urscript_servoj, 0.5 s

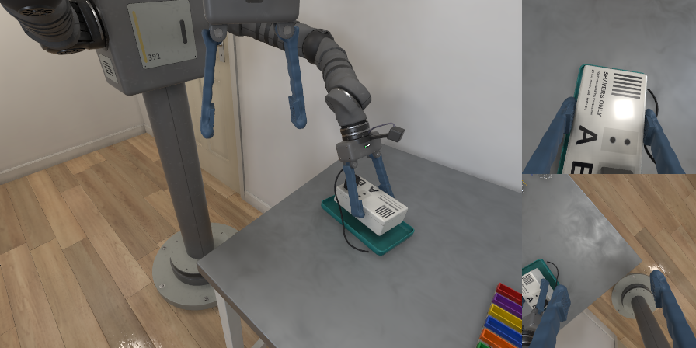R joints 107 17 -92 51 -128 128 19, 675 -165 352, 4 -4 -100, -50 -86 1, 110. L joints 74 25 -85 71 -143 71 21, 750 135 67, 50 -8 -86, -19 -98 -2, 87. Camera 934 -385 511, -60 54 -59, 68 74 -2
servoj([1.8706, 0.2925, -1.5986, 0.8892, -2.2372, 2.2395, 0.3274]) # right
rq_move(29) # right
servoj([1.2978, 0.4392, -1.4828, 1.2337, -2.4894, 1.2358, 0.3731]) # left
rq_move(75) # left

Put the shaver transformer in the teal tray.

servoj([1.8709, 0.2939, -1.5981, 0.8923, -2.2373, 2.2396, 0.3289]) # right
servoj([1.2564, 0.4329, -1.4809, 1.2156, -2.5111, 1.1881, 0.3963]) # left
rq_move(95) # left
